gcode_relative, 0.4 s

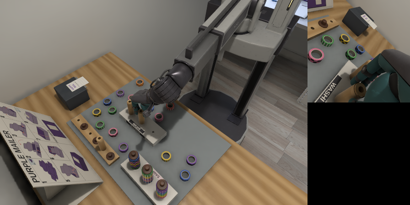R 711 -73 106, 1 -1 -100, -3 -100 1, 20, tips 12 29 122, 24 63 123, 6 65 123, -8 28 66, -17 31 56. Base. Camera 1087 303 805, -49 -41 -77, -62 78 -1

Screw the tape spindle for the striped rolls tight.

G91 G1 X0.9 Y-0.4 Z5.9 A-0.1 B0.0 C2.6 S32.6
M100 (thumb) 1.5 -8.6 -0.4
M100 (index) 0.2 11.5 0.4
M100 (middle) -0.1 8.7 -0.1
M100 (ring) 0.0 -0.1 2.2
M100 (little) -0.6 0.0 3.8
